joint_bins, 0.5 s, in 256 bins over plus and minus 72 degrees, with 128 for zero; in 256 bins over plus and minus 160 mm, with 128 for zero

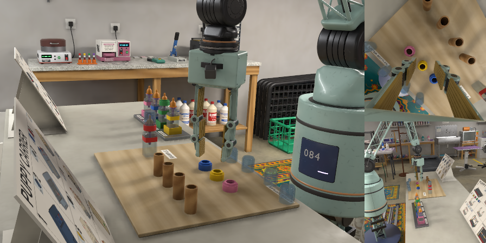R joints 7 30 136 -4 14 -26, 542 -66 99, -1 -2 -100, 39 -92 1, 54. Torso joints 154. Base. Camera 1223 564 418, -65 -71 -26, -74 67 3

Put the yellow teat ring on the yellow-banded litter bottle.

126 128 128 129 127 125 78 128 128 128 128
